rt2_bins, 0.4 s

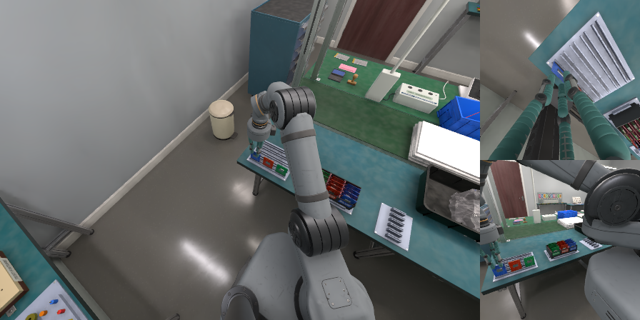R 472 428 851, 0 0 -100, 100 0 0, 22. Base. Camera -2 207 1584, 45 30 -84, 56 -83 0

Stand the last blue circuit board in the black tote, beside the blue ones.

0 128 128 118 128 127 128 255 128 128 128
